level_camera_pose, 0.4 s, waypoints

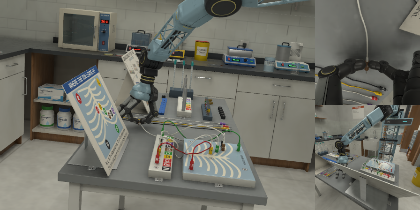R -36 478 1603, -11 99 -5, -91 -12 -40, 4, tips 0 -16 158, 30 118 163, 0 11 160, -30 116 165. Camera 1298, 2 24 97, 100 -9 0
R491619651489599495409488460004t500500500i500500500m500500500r500500500

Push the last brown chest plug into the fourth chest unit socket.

R491610651489599495409488460000t500506497i500501499m500491496r500502498
